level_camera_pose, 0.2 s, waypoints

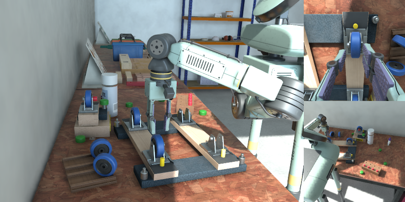R 32 351 830, 0 100 0, -95 0 -31, 35. Base. Camera 513, 1 31 95, 100 -3 0
R508588458500600500405500469035 B500500500

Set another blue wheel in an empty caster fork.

R508587458500600500405500469035 B468500500
